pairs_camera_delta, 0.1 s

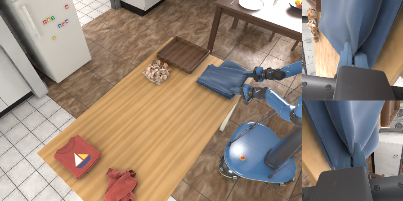R 673 -189 1568, -64 -10 76, -43 -77 -47, 8. L 549 -67 1481, -64 -11 76, 43 77 47, 8. Base. Camera 1213, -2 -60 -80

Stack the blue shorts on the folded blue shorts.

R: position x=-4 y=-8 z=-5 rotation rx=-0.4 ry=+0.5 rz=-0.3 grip=+32 | L: position x=-4 y=-7 z=-5 rotation rx=-0.9 ry=+0.2 rz=-0.8 grip=+32 | base forward=+0 left=+0 turn_left=+0.0
